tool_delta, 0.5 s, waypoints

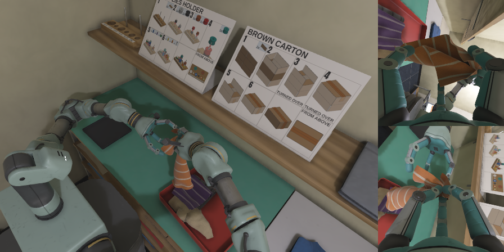R 11 649 572, -33 54 77, 66 -46 60, 1, tips 0 -5 148, 7 6 146, -8 9 148. L -32 741 628, 85 29 -44, 49 -75 45, 115, tips 0 66 147, 56 -33 147, -57 -33 146. Base. Camera 1043, 4 71 70, 100 -6 0

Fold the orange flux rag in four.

R500500500500500500538t500530479i469480472m534476469 L497502500501500499487t500494500i493504499m507504500 B500501500
